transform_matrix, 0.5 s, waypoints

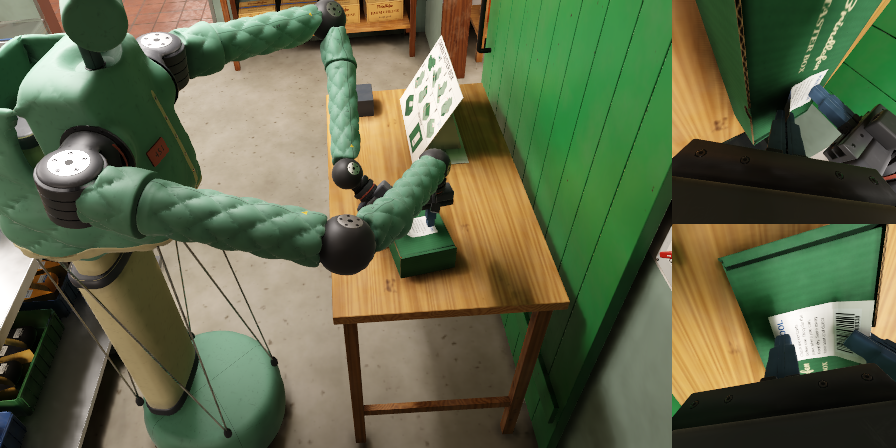R 789 174 97, 0 0 -100, -95 -32 0, 0. L 706 153 109, 74 -28 -61, 67 23 71, 0. Base. Camera 749 -1006 1263, -14 70 -70, 99 13 -7
right matrix: 0.319 -0.948 0.000 0.789 -0.948 -0.319 0.000 0.174 0.000 0.000 -1.000 0.097; gripper: 0.000
left matrix: 0.059 0.672 0.739 0.706 0.932 0.228 -0.282 0.153 -0.357 0.705 -0.613 0.109; gripper: 0.000
base: 0.000 0.000 0.000

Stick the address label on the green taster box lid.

right matrix: 0.320 -0.947 -0.003 0.789 -0.947 -0.320 -0.001 0.175 0.000 0.003 -1.000 0.095
left matrix: 0.060 0.670 0.740 0.706 0.933 0.226 -0.280 0.153 -0.355 0.707 -0.612 0.109
